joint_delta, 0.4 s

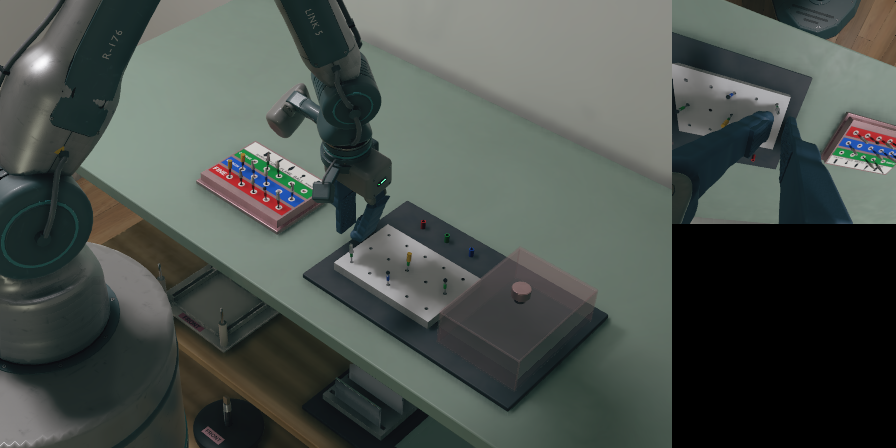R joints 19 30 128 21 17 -34, 460 -118 84, 14 7 -99, 7 99 8, 15. Torso joints 202. Camera -487 -834 1081, 60 47 -64, 62 -78 1

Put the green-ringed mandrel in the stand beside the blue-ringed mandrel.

R512508501498492489500
